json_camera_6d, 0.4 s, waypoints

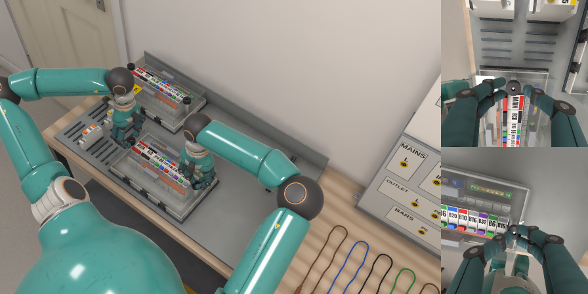R -68 95 1191, -6 60 80, 93 32 -17, 4, tips 0 -10 145, 12 11 147, -12 10 146. L -269 -29 1279, -6 60 80, 60 -62 51, 28, tips 0 23 145, 12 -22 147, -12 -22 146. Base. Camera 1126, 6 -59 -80
{"right": {"position": [-0.068, 0.095, 1.191], "rotation": [0.357, -0.735, 0.576, 0.932, 0.323, -0.166], "gripper": 0.004, "thumb": [0.000, -0.010, 0.145], "index": [0.012, 0.011, 0.147], "middle": [-0.012, 0.010, 0.146]}, "left": {"position": [-0.269, -0.029, 1.279], "rotation": [-0.800, -0.507, 0.323, 0.598, -0.620, 0.508], "gripper": 0.028, "thumb": [0.000, 0.023, 0.145], "index": [0.012, -0.022, 0.147], "middle": [-0.012, -0.022, 0.146]}, "base": [0.000, 0.000, 0.000]}

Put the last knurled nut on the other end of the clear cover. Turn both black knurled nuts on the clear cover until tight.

{"right": {"position": [-0.065, 0.094, 1.193], "rotation": [0.325, -0.747, 0.580, 0.944, 0.292, -0.152], "gripper": 0.009, "thumb": [0.000, -0.017, 0.148], "index": [0.012, 0.007, 0.145], "middle": [-0.012, 0.014, 0.148]}, "left": {"position": [-0.268, -0.027, 1.285], "rotation": [-0.800, -0.506, 0.323, 0.598, -0.619, 0.509], "gripper": 0.016, "thumb": [0.000, 0.016, 0.145], "index": [0.012, -0.017, 0.147], "middle": [-0.012, -0.017, 0.146]}, "base": [0.000, 0.000, 0.000]}
